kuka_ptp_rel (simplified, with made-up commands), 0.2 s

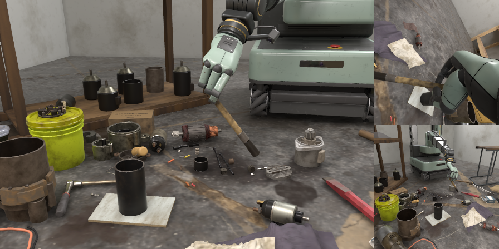R joints 18 79 154 167 -6 -37 -21, 840 -274 229, 3 -34 -94, 100 0 3, 1, tips 17 35 106, 19 56 108, 6 45 62, -10 43 55. Torso joints 47. Camera 1528 -153 430, -91 -23 -34, -24 97 -2

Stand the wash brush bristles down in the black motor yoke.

PTP_REL {A1 0.22, A2 1.55, A3 5.9, A4 5.8, A5 -8.67, A6 1.03, A7 2.03}
GRIP(0.0)
